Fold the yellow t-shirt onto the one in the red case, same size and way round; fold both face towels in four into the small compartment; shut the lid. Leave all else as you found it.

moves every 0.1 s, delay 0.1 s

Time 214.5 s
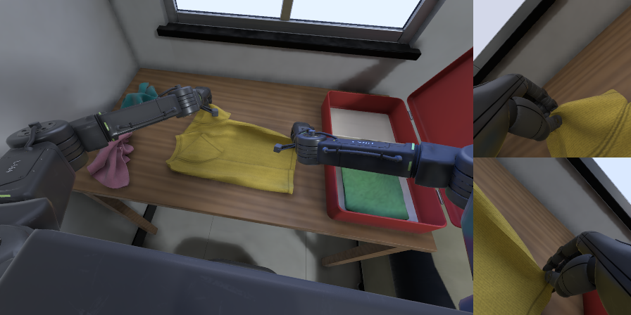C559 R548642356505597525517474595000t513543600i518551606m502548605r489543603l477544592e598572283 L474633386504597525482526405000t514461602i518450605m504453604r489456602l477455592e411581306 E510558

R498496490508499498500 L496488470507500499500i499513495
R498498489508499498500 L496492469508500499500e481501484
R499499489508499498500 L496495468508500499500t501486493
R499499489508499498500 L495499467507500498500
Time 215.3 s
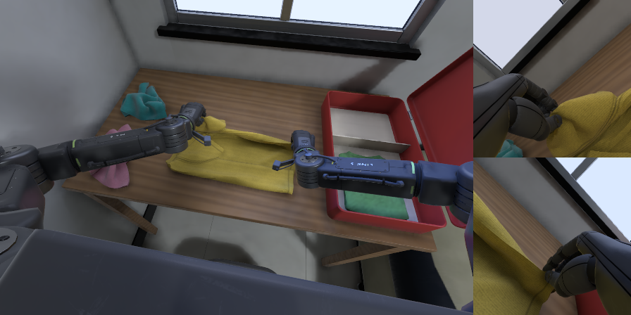C559 R547641350508591542513458590000t513543600i518551606m502548605r489543603l477544592e601577278 L471630366507590542483543411000t514460602i518450605m504454604r490456602l477455592e398583294 E510558

R498504489504499499500 L496514474504500499500
R498504490503499499500 L497515476
R499504491503499499500 L497516478503500499500
R499504492503499499500 L498515480502500500500l500501500
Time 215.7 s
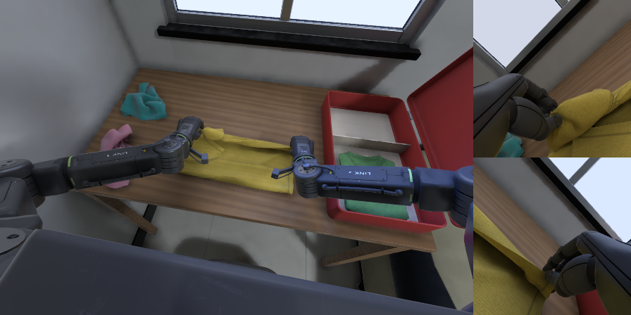C559 R547642347509588546511453588000t513543600i518551606m502548605r489542603l477544592e601578277 L469634357508588546484547413000t514460602i518450605m504454604r489456602l477455592e395586288 E510558

R499505492 L498515481502500500500
R499504493502499499500 L498515482e498504493
R499504493 L497515482502500500500e498504493
R500503494 L498512485
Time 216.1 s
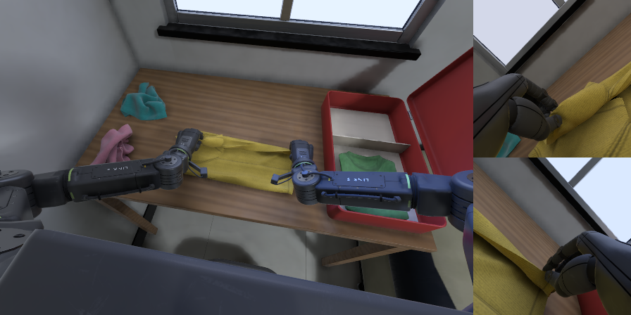C559 R546644344509587548509451587000t513543600i518551606m502548605r489542603l477544592e601580276 L469640351509587548484549414000t514460602i518450605m504454604r489456602l477456592e394589284 E510558

R500503495501500500500 L498510488
hold
R500501498
hold
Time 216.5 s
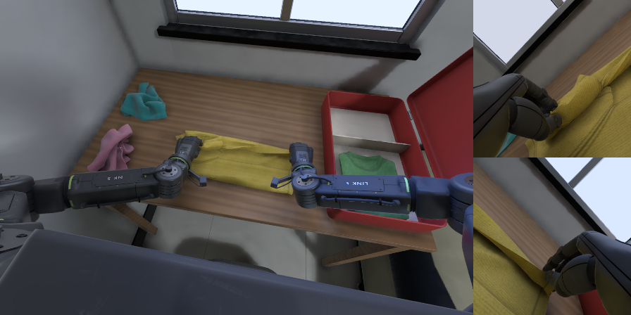C559 R546645343510586549509450586000t513543600i518551606m502548605r489542603l477544592e601581276 L468643348508587549484550415000t514460602i518450605m504454604r489456602l477456592e393590283 E510558

hold
R500499499
hold
R500499498 L500500498
R500500496500499500500
R499500494 L500501497
R499501492 L500500496
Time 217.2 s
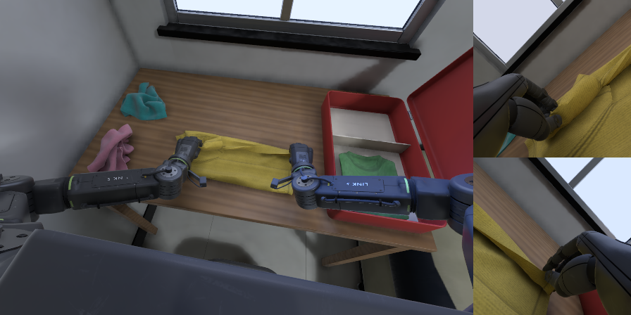C559 R546645342509587549509450586000t513543600i518551606m502548605r489542603l477544592e601581276 L468643348508587549484549415000t514460602i518450605m504454604r490456602l477456592e393590282 E510558

R499501491500499500500 L500501495501501499500
R499501491
R499500492500499499500 L499501497
R499500494 L499500497
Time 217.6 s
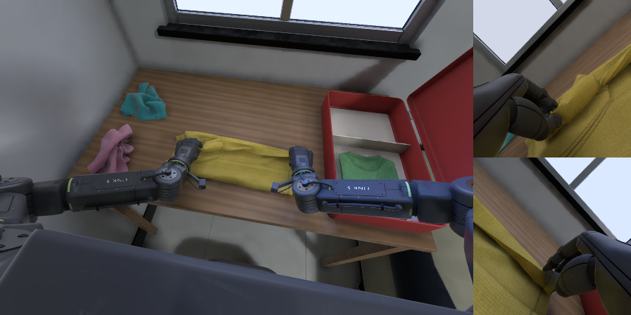C559 R545646340509587549508450586000t513543600i518551606m502548605r489542603l477544592e602582275 L468644347510586549484550415000t514460602i518450605m504454604r489456602l477456592e393590282 E510558

hold
hold
hold
Rt505525483 L501499499499500500500t501488495i499512496
R500499499499500500500t504517490i499482492m502492496r500502500l499502500 Lt500490496i499511496m500502499
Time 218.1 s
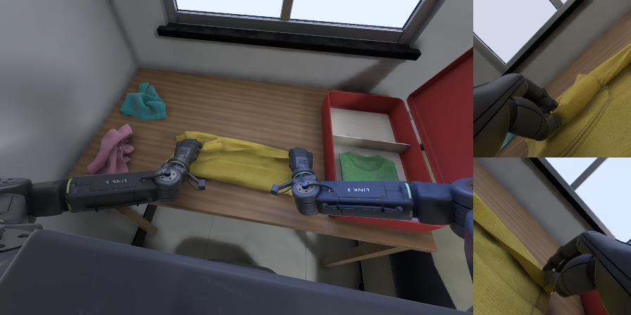C559 R545646339509587549507450586000t513543600i518551606m502548605r489542603l477544592e602582274 L467644346510586549484550415000t514460602i518450605m504454604r490456602l477456592e392590281 E510558

R500499498498499501500t501500500i500491497m501498499r500506500l499505500 L500499498498500501500t500495498i499509497m500501499r500499500l499498500
R500499498497499501500t500487504i500498499m501502500r500507500l500505500e501494503 L500498498498500501500t499504501i499504499m500498500r500495500l500495500
R500499498497499501500t500482504i500502500m500505500r500510500l501506500 L500498498497500501500t498513503i499498500m500494501r500493499l500493500
R500499498497500500500i499500500m500503500r500504500l500504500 L500498498497499501500t498511502i499500499m500496501r500494500
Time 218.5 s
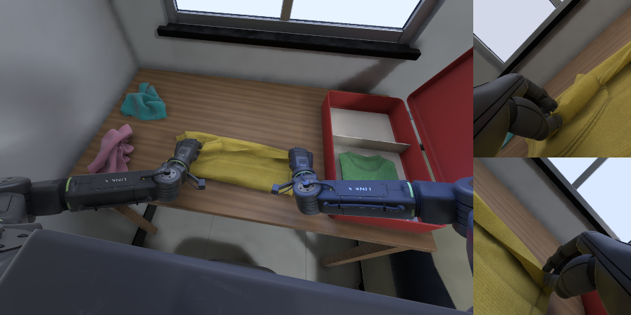C559 R545646338508588547507452588000t513537603i518549605m503549605r489548602l477549592e602581274 L467644346509588547483548414000t514462602i518450606m503453604r490454602l477453592e392589282 E510558

R500498497497499500500t500487501i500506500m500507500r500507500l500507500 L500498498496499501500t499515502i500493500m500492501r500492500l500494500
R500498496496499500500t500497500i500502500m500502500r500502500l500504500 L500497497496500501500t500504500i500498500m500498500r500497500
R499497493494499501500t500495500i500507500m500506500r500507500l500508500 L499496494494500501500t500507500i500494500m500494500r500493500l500493500
R498496489492498501500t500499500i500503500m500502500r500503500l500504500 L498495490492500501500t500501500i500498500m500499500r500498500l500496500
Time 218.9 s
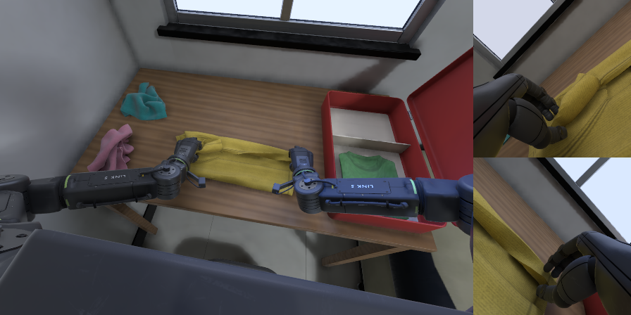C559 R545646338508590543506456590018t513523604i518554605m503554605r489554602l477555592e603580275 L467643345508590543483544412016t512475605i518446605m503446605r489447602l477446592e392588282 E510558

R498494486490497501500t500494500i500507500m500506500r500507500l500507500 L497494487491500501500t500507500i500493500m500493500r500493500l500492500
R499492485489496500500t500498500i500502500m500502500r500502500l500502500 L497491486490501502500t500502500i500498500m500498500r500498500l500497500
R502485487489494499500t500493500i500507500m500507500r500506500l500507500 L495485489491503503500t500507500i500493500m500493500r500493500l500493500
R507477491490491499500t500498500i500502500m500502500r500501500l500502500 L493479494492505503500t500501500i500499500m500499500r500498500l500499500
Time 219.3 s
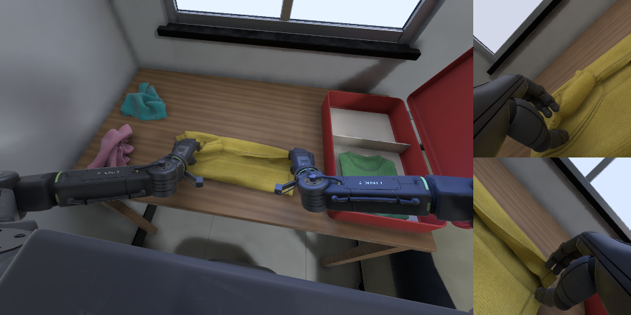C559 R544644333506594533503467594027t513519604i518559605m503559605r489560603l477561592e605577274 L466641341506594533482534408026t512480605i518441605m503441605r489441602l477439592e390585282 E510558

R510471495490488499500t500493500i500506500m500507500r500506500l500507500e519465493 L490474498494506503500t500506500i500494500m500494500r500493500l500494500
R511468497491487499500t500498500i500501500m500502500r500502500l500501500e520460492 L490471500495507503500t500502500i500499500m500499500r500499500l500499500
R511466497491486498500t500493500i500507500m500507500r500507500l500506500 L489470501495508503500t500507500i500493500m500493500r500494500l500493500
R511466497492486498500t500498500i500502500m500501500r500502500l500501500 L489471502496508503500t500502500i500499500m500499500r500499500l500499500
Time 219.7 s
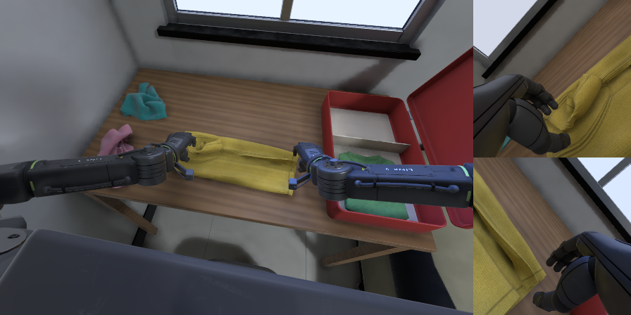C559 R547634331503597522489478597038t513514604i518564605m503565605r489565603l477567592e611566272 L463633340505597526474526407035t512485605i518437605m503437605r489436602l477435592e386578282 E510558

R509471497493488499500t500494500i500506500m500505500r500506500l500506500 L491475502496507502500t500506500i500494500m500494500r500494500l500494500
R507478498494491499500 L493480501497505502500t501505500i500495500m500495500r500495500
R504487499t500497500 L496488500498503501500l500496499
hold
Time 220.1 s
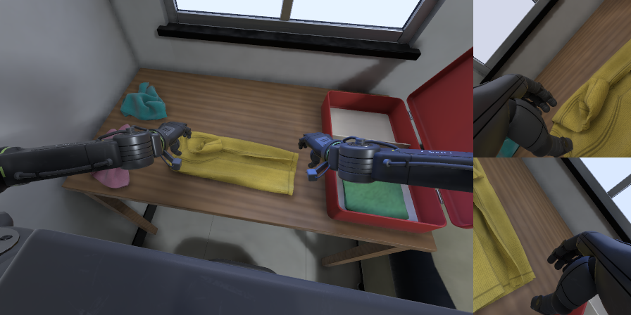C559 R550625330502599515476486596049t512508604i518570605m503570605r489571603l476573592e616555268 L460625341504598521466521408048t512491605i518431605m503430605r489430602l477428592e382569282 E510558

Lt500501500
Ll500499500
hold
L501500499t500501500i500498500m500499500r500498500l500498500
L503501501498499500500l501499500
L506502504496498501500t500503500i500497500m500497500r500497500l500498500
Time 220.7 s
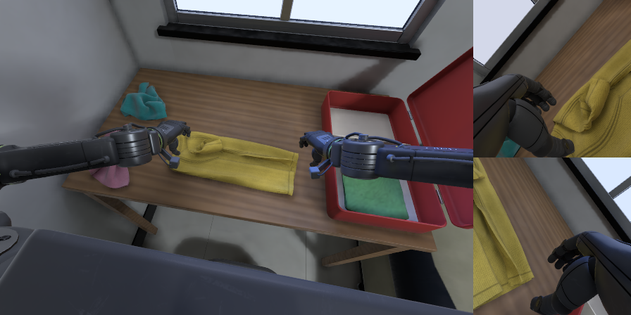C559 R550624330503599514475487596050t512508604i518571605m503570605r489571603l476573592e616553268 L460624341504598520465520408051t513492605i518429605m503429605r489429602l476427592e381568281 E510558

L511504508492497501500t500504500i500497500m500496500r500497500l500497500
L515506510490496502500t500503500i500498500m500497500
L517507512488496502500t500505500i500495500m500495500r500495500l500496499e520510526
L517507512488496503500t500503500i500497500m500497500r500497500l500497499
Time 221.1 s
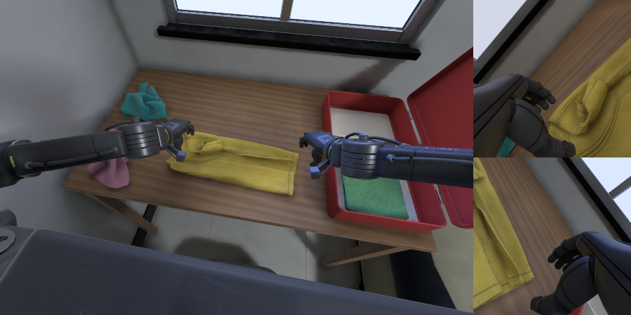C559 R550624330503599514475487596050t512508604i518571605m503570605r489571603l476573592e616553268 L463626343502599513468513406058t513496605i518426605m503425605r489425602l477424591e385571286 E510558

L517506512488496502500t500506500i500494500m500494500r500494500l500494498
L517507511488495502500t500503500i500497500m500497500r500497500l500498499
L517507511488495502500t500507500i500494500m500494500r500494500l500495498
L517507511488495503500t500503500i500497500m500497500r500497500l500497498
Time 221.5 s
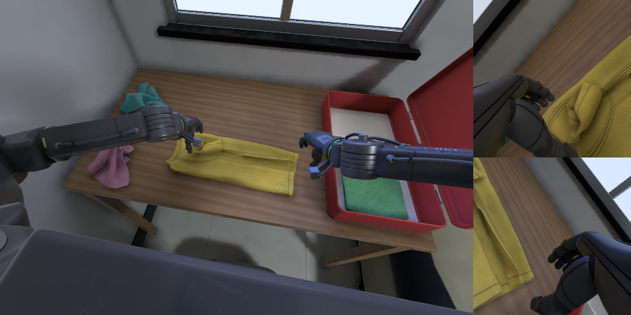C559 R550624330503599514475487596050t512508604i518571605m503570605r489571603l476573592e616553268 L468629346499600498473497404069t513501605i518420606m503420606r489420602l477420590e393575294 E510558

L517507512488495503500t500506499i500494499m500493500r500493500l500494497
L517508512489496502500i500497500m500496500r500496500e527502523
L515512510490496502500t500505499i500495499m500494500r500494500l499494497e525498521
R500499499 L512517508492497501500r500497500e522496519
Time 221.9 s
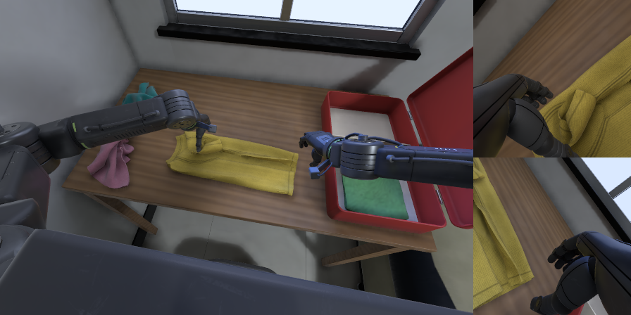C559 R550624330503599514475487596050t512508604i518571605m503570605r489571603l476573592e616553268 L474632350496598482479482404081t513507604i518414605m503414606r489413602l477416588e402577302 E510558

L507520505495498501500e516499512
L503520501t500501500
L500516495
L498511489
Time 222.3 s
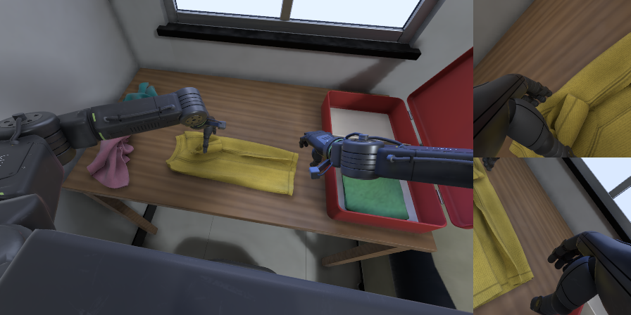C559 R550624330503599514475487596050t512508604i518571605m503570605r489571603l476573592e616553267 L478638352495597475482474405081t512510603i518411604m503410606r489410602l476412586e408576306 E510558

L497506484500500500500
L497503481
L496501480
L497500479
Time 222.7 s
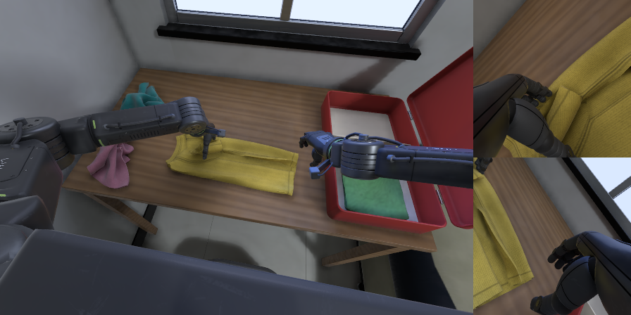C559 R550624330503599514475487596050t512508604i518571605m503570605r489571603l476573592e616553268 L477641348495597475482474405081t512511603i518411604m503410606r489410602l476412586e406578305 E510558

L496499480
L496500479
L497500479
L497500480
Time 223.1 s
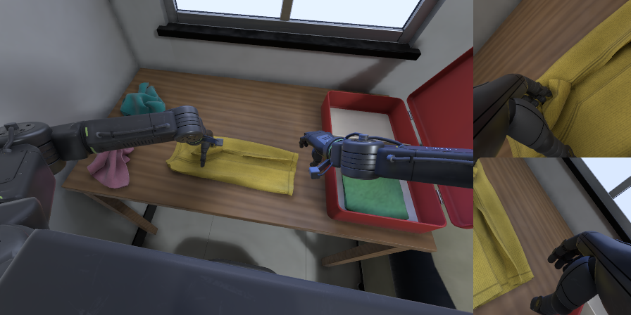C559 R550624330503599514475487596050t512508604i518571605m503570605r489571603l476573592e616553268 L476641341495597475482474405081t512511603i518411604m503410606r489410602l476412586e403578302 E510558

L497500483
L497500487
L498500492
hold
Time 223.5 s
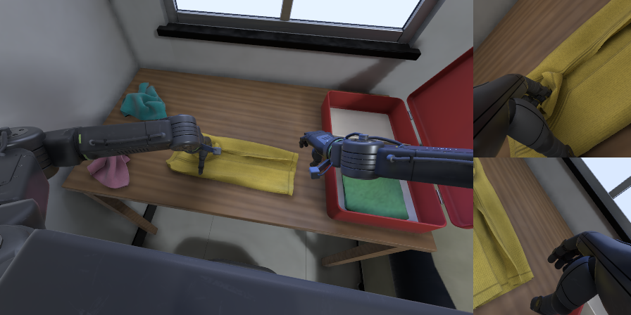C559 R550624330503599514475487596050t512508604i518571605m503570605r489571603l476573592e616553268 L474641335495597475482475405081t512511603i518411604m503410606r489410602l476412586e401579300 E510558

L500499498
hold
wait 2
L500500496501500500500
L499500492502500499500
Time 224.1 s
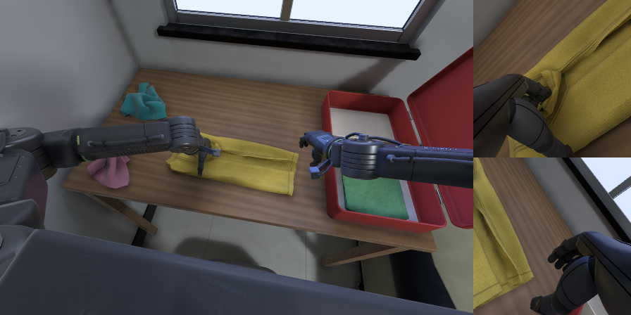C559 R550624330503599514475487596050t512508604i518571605m503570605r489571603l476573592e616553268 L474641334495597475482474405081t512511603i518411604m503410606r489410602l476412586e400579300 E510558

L498501487503500499500
L497501483504500499500
L496501480504500499500
L496502479504499499500
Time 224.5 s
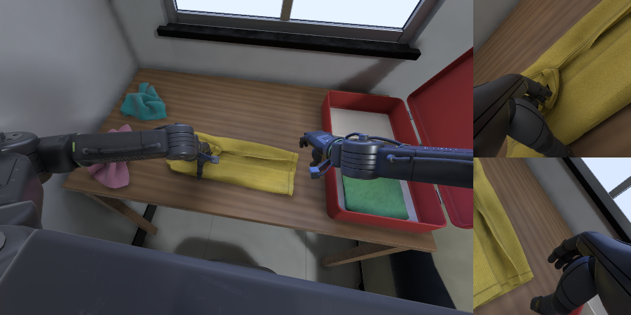C559 R550624330503599514475487596050t512508604i518571605m503570605r489571603l476573592e616553268 L474642330496598478482478404081t512511603i518411604m503410606r489410602l476412586e399579298 E510558

L496502480504500499500
L496502480505500500500e493500492
L496502480505500500500e492500492
L496501480505500499500e493500492
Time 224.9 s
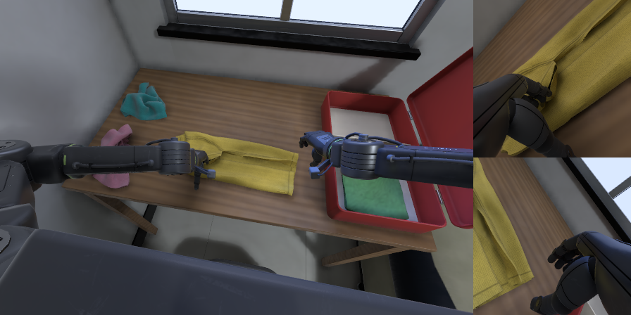C559 R550624330503599514475487596050t512508604i518571605m503570605r489571603l476573592e616553268 L472643324497599484482484403081t512511603i518411604m503410606r489410602l476412586e396580294 E510558

L496500479504500499500
L496496481505500499500
L497488485504501499500
L499480491504502499500m500501500
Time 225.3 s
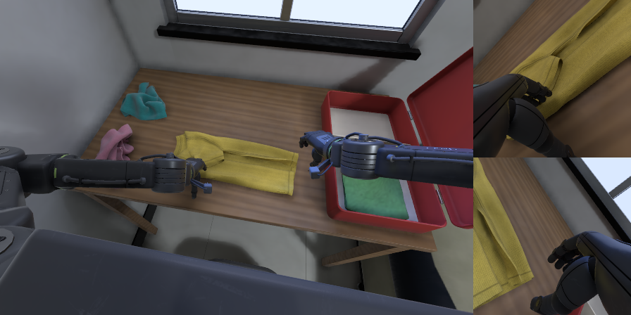C559 R550624330503599514475487596050t512508604i518571605m503570605r489571603l476573592e616553268 L471642317498599490482490402081t512511603i518411604m503410606r489410602l476412586e393580291 E510558

L500474496503503499500
L502472500503504499500t500497501i500503501m500503500r500503500l500502501
L505471505503508499500t500493502m500501500
L510472510503512499500t500495501i500502501m500501500r500501500
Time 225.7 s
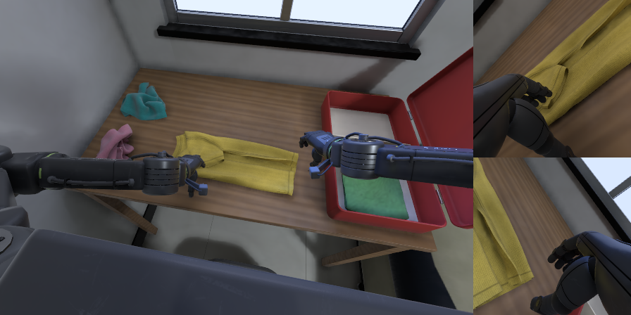C559 R550624330503599514475487596050t512508604i518571605m503570605r489571603l476573592e616553268 L471633316499600494478494403081t513509604i518412605m503412606r489412603l476414587e391577290 E510558

L513475515503516499500i500502501m500499500r500503500l500502501
L515478518503518499500t500494501i500504501m500502500r500505500l500503502
L516480519502518499500t500499500i500501500m500501500r500501500l500499500
L516481519502518499500t500496500i500503500m500507500r500504500l500502501
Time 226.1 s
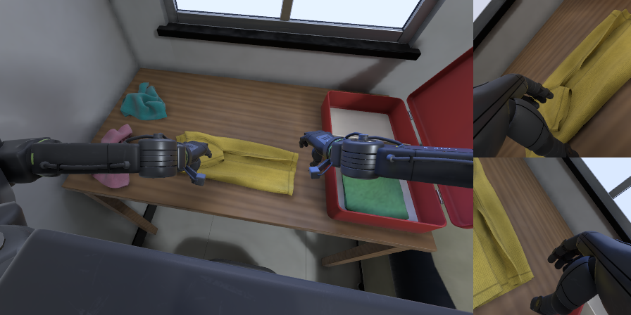C559 R550624330503599514475487596050t512508604i518571605m503570605r489571603l476573592e616553268 L475625322499600497460497408076t513503605i518416606m503413606r489416602l476416588e390573292 E510558

L516481519502518499500i500503499m500504499r500504500l501503502
L516481518502517499500i500504500m500506500l501504502e507487513
L513484515502515499500t500497500i500504500m500505500r500504500l500504502
L510488512501511499500i500504500m500505500r500504500
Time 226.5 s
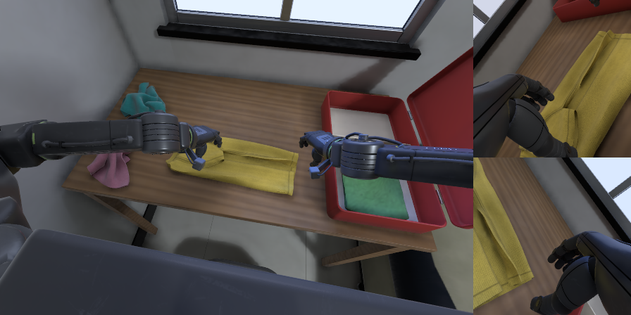C559 R550624330503599514475487596050t512508604i518571605m503570605r489571603l476573592e616553268 L481619329500600499441499419068t513500605i518420605m503419605r489420602l477419589e392570296 E510558

L505493507501507500500t500496500i500502500m500501500l500502501
Lt500488500i500506500m500502500
Lt500499500i500501500
L500499499t500492500i500506500m500505500
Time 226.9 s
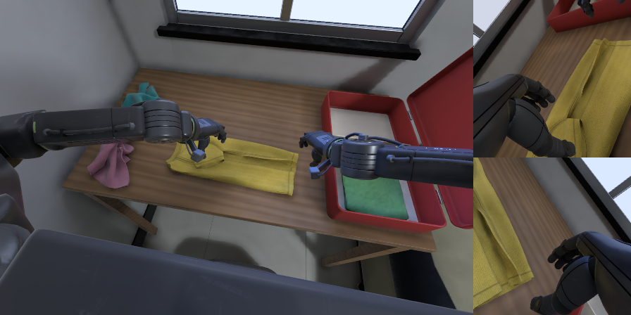C559 R550624330503599514475487596050t512508604i518571605m503570605r489571603l476573592e616553268 L483617331500600500435500424056t513492605i518425606m503422605r489423602l477422591e393567298 E510558

Lt500506500i500498500m500501500
R501499498 L501500499
R504496493500499500500 L507501499500503500500t500506499m500499500
R509492486499498501500 L514502499500508500500t500503499r500502500l500502501
